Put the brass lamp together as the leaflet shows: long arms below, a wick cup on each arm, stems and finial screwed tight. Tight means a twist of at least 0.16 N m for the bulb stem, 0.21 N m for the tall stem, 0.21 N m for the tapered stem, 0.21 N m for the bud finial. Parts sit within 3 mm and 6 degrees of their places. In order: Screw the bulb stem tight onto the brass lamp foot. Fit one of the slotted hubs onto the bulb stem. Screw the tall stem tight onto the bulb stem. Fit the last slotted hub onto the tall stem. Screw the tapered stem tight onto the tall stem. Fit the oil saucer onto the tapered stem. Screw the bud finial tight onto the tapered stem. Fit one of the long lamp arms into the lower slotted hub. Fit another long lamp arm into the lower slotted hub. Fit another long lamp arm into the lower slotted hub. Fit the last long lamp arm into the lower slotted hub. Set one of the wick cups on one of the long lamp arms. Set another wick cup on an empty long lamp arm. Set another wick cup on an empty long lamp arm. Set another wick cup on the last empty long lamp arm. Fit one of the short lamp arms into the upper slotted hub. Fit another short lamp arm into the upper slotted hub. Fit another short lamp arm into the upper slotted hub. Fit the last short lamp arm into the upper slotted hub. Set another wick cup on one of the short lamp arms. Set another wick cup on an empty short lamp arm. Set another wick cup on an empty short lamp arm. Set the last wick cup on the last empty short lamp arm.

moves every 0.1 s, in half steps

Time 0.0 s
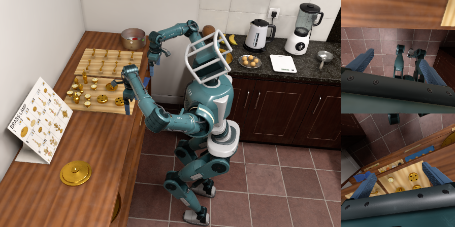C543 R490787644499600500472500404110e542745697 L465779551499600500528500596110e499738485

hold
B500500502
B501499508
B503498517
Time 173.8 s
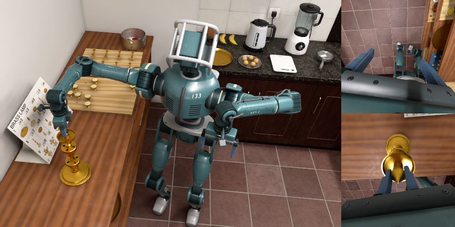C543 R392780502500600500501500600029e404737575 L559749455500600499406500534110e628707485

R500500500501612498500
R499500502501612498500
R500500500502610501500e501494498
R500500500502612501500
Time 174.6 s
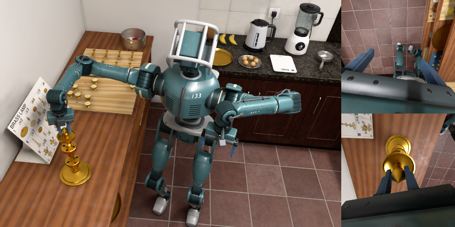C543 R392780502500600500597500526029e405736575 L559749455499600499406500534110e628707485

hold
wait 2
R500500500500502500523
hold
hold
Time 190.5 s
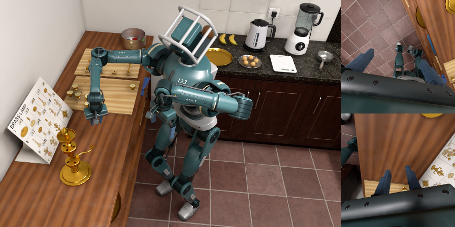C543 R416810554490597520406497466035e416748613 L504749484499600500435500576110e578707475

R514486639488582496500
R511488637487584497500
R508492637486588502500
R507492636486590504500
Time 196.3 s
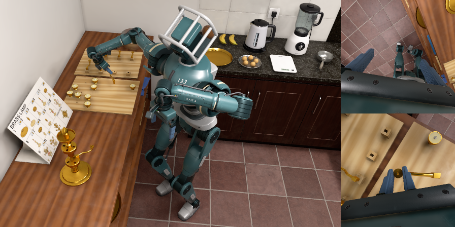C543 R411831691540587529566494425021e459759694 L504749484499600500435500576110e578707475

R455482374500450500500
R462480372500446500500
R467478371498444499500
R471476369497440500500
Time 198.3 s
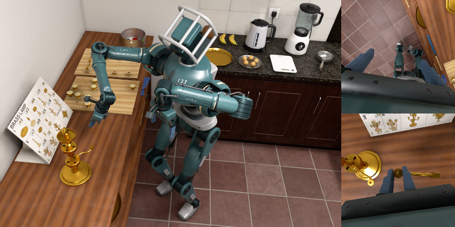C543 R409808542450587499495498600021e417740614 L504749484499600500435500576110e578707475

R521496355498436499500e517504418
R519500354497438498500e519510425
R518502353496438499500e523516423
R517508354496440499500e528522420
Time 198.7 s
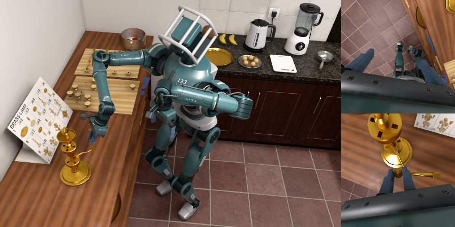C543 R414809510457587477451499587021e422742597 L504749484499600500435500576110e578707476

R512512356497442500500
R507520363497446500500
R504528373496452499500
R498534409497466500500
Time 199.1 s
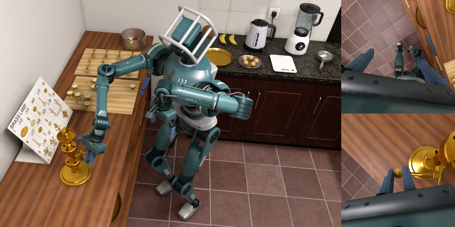C543 R417814482470587462422500562021e430750579 L504749483499600500435500576110e578707475

R494534447497480500500
R493522477497492500500
hold
hold
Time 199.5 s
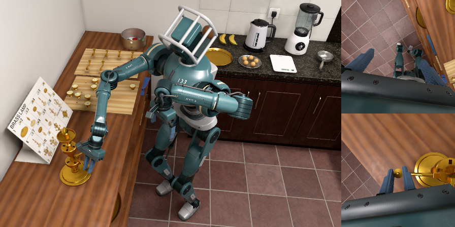C543 R416818477472587459418500557021e435756573 L504749484499600500435500576110e578707475

hold
hold
hold
R475502508503498500500
R458504515
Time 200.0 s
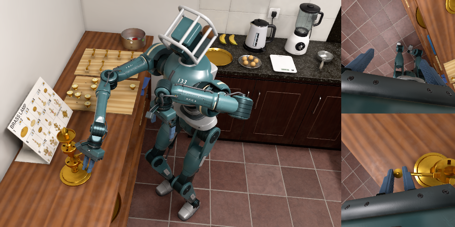C543 R414818478472587459418500557021e434756574 L504749484499600500435500576110e578707475

R464510513503498500500
R485514506
R497514500
R500514500
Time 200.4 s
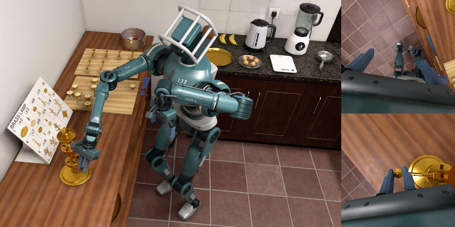C543 R409820479472587460417500556021e434758575 L504749484499600500435500576110e578707475

hold
R499504502
hold
hold
R499512502
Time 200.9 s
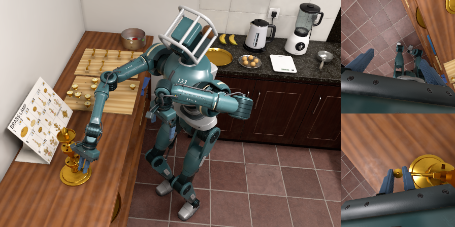C543 R409822479473587460417500556021e434758575 L504749484499600500435500576110e578707475

R499520502
R499518502
R499506502500500500514
hold
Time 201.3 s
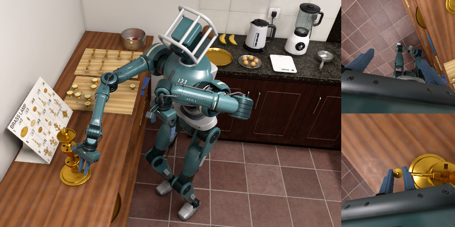C543 R409824480472587460417499556026e434760574 L504749484499600500435500576110e578707475

hold
hold
R501496498
R503474500
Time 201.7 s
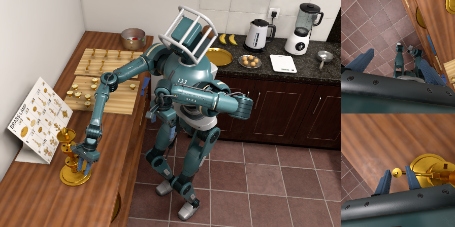C543 R409824480473587460417500556035e434760574 L504749484499600500435500576110e578707475

R507450508501504498500
R520438542505516497500
R538438581509530492500
R540452614510538488500
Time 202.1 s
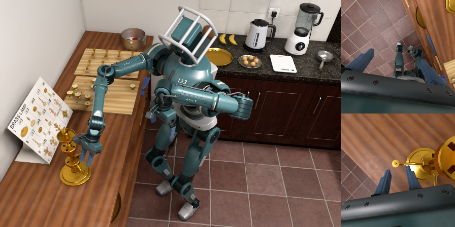C543 R414812488471589466424500565035e429750581 L504749483499600500435500576110e578707475

R533470631510540488500e457452583
R523488641510540488500e460464591
R512498645507538488500e464476599
R502506645504534488500e468488610
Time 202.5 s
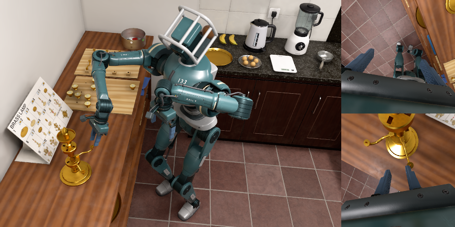C543 R419808517470593479446502584035e420742601 L504749484499600500435500576110e578707475

R495512644506532489500e476496614
R490514643505530491500e486500614
R487518641503530493500
R482520641503528493500
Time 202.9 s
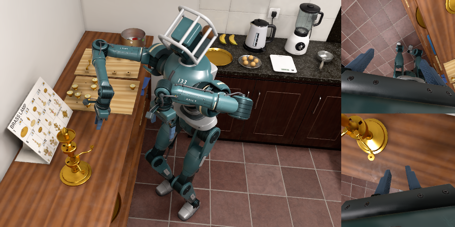C543 R417811548472595486466503594035e416742627 L504749484499600500435500576110e578707475

R478522639501526493504
R477524638501524496500
R476524639501522496500
R473522637501520498500
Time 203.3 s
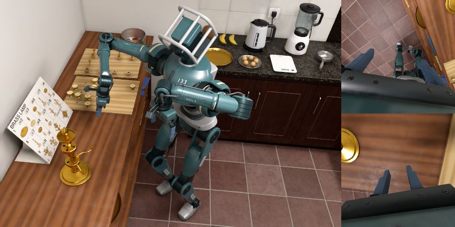C543 R412815577474596491483505598039e422748656 L504749484499600500435500576110e578707475

R471524636500520500500
R472522634500518500500
R472522634500518500500
R469522634500516500500
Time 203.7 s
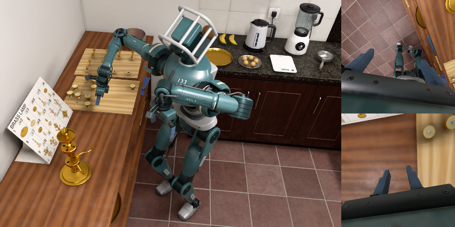C543 R407820603473596494495505600039e440754681 L504749484499600500435500576110e578707475

R468520633500516503500e604530575
R469520634500516503500e602532561
R471520633500514503500e595524548
R471520636502514504500e588516537
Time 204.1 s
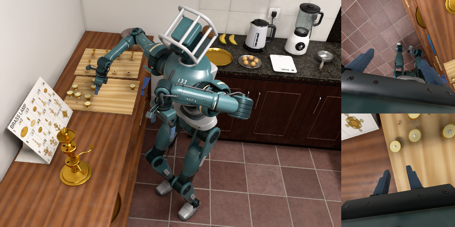C543 R400825636471596497508506599039e462760695 L504749484499600500435500576110e578707475

R471518636501514506500e578512527
R471514636501512506500e571510521
R474514635501512506500e554506512
R477514635502512507500e547506509
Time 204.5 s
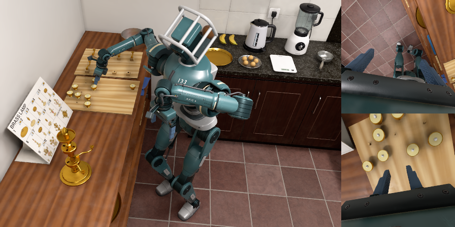C543 R394828665468595499517506598039e477763700 L504749484499600500435500576110e578707475

R477514638502510507500e536506506
R478510639502510507500e530508504
R481508639501510508500e520512501
R486508640503508510500e513512500
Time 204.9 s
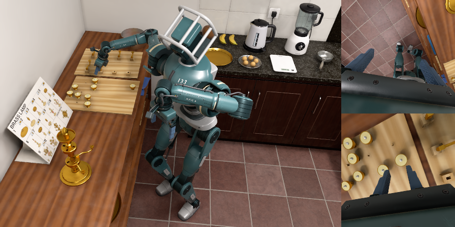C543 R390831695463593503524507597039e483764701 L504749484499600500435500576110e578707475

R487508641504508508500e500516497
R490504641505508509500
R493504637504506511500
R498504634504506511500
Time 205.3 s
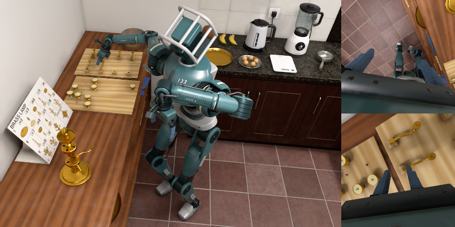C543 R388832725457590506529507595039e482768700 L504749484499600500435500576110e578707475

R503506625505506509500e469526488
R503514595504504508500
R503518557503502505500
R500512526
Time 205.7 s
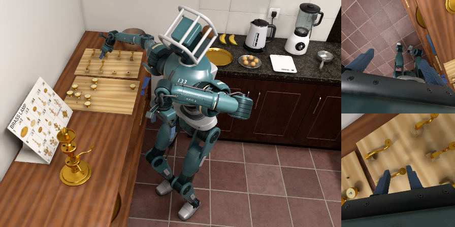C543 R389835746453588509531507595039e475773697 L504749484499600500435500576110e578707475

R499504507
hold
hold
R500526497
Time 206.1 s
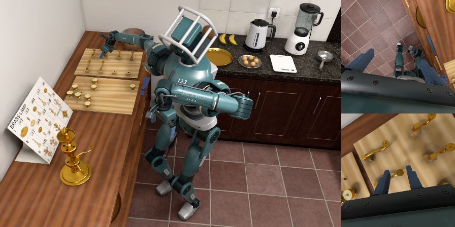C543 R389836747452587510531506595039e475773697 L504749484499600500435500576110e578707475

R500550497497500500500
R498554496
R498542499500500500461
R500526500
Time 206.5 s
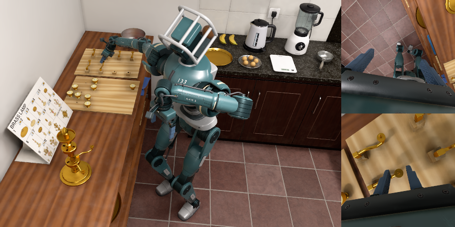C543 R389846746452587509531507595033e471778695 L504749484499600500435500576110e578707475

R500510500
hold
hold
hold
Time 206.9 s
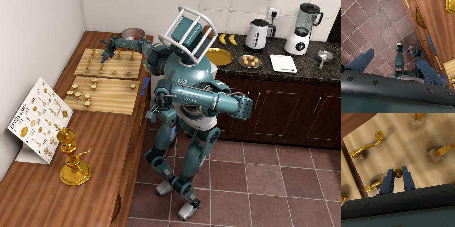C543 R389847746452587509531507595021e471779694 L504749484499600500435500576110e578707475

R500478500
R500456497
R500444487
R500442472
